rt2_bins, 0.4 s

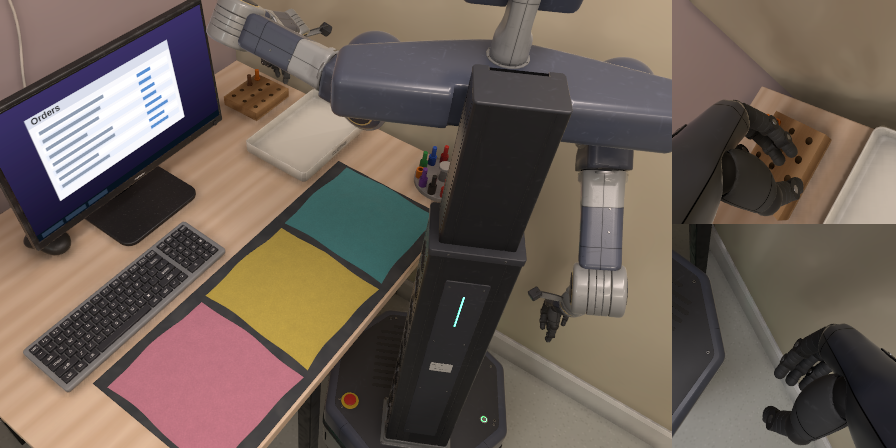R 62 -290 504, -30 0 -95, 95 0 -30, 30, tips 15 24 125, 21 69 125, 4 69 125, -12 70 122, -28 72 109. L 545 470 841, -1 -1 -100, -86 -51 1, 19, tips 15 -29 125, 24 -64 125, 6 -64 126, -10 -40 66, -22 -39 59. Base. Camera -862 182 1843, 66 6 -74, 13 -99 4

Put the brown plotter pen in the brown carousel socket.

0 128 128 128 128 128 128 177 128 128 128 128 128 128 128 128 128 128 128 128 128 128 128 159 180 119 127 128 142 203 128 128 128 128 128 128 128 128 128 128 128 128 128 128 128 128 128 128
